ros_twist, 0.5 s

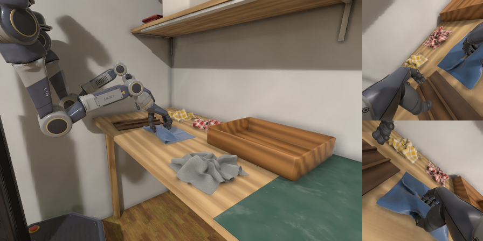R 533 -63 784, 3 0 -100, 99 12 3, 37, tips 16 27 123, 21 77 125, 4 79 124, -12 80 121, -27 82 110. L 531 142 854, 1 0 -100, -100 10 -1, 50, tips 15 -14 124, 24 -79 126, 6 -80 125, -10 -40 66, -21 -39 60. Base. Camera 226 -893 1070, 44 86 -27, 89 -46 1

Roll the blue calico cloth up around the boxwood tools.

right_twist: {linear: {x: -0.002, y: 0.001, z: 0.000}, angular: {x: 0.00, y: 0.00, z: 0.00}}
right_gripper: {position: 0.030}
right_thumb: {thumb_x: -0.001, thumb_y: -0.019, thumb_z: 0.003}
right_index: {index_x: 0.000, index_y: -0.003, index_z: 0.000}
right_middle: {middle_x: 0.000, middle_y: -0.012, middle_z: 0.001}
right_ring: {ring_x: 0.000, ring_y: -0.020, ring_z: 0.000}
right_little: {little_x: 0.000, little_y: -0.020, little_z: 0.000}
left_twist: {linear: {x: 0.001, y: 0.000, z: -0.001}, angular: {x: 0.00, y: 0.00, z: 0.00}}
left_gripper: {position: 0.050}
left_thumb: {thumb_x: 0.000, thumb_y: 0.000, thumb_z: 0.000}
left_index: {index_x: 0.000, index_y: 0.000, index_z: 0.000}
left_middle: {middle_x: 0.000, middle_y: 0.000, middle_z: 0.000}
left_ring: {ring_x: 0.000, ring_y: 0.000, ring_z: 0.000}
left_little: {little_x: 0.000, little_y: 0.000, little_z: 0.000}
cmd_vel: {linear: {x: 0.000, y: 0.000}, angular: {z: 0.000}}
